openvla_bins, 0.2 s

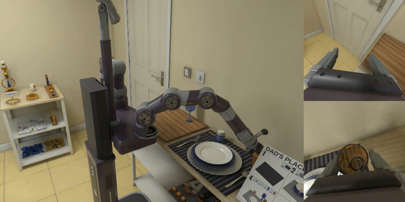R 602 288 1221, 64 54 54, 39 37 -84, 86. L -263 -18 1855, 39 16 91, 90 14 -41, 94. Base. Camera 1674, 0 -92 -40

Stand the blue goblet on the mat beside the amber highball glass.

119 108 115 128 128 127 232 128 128 128 128 128 128 255 128 128 128
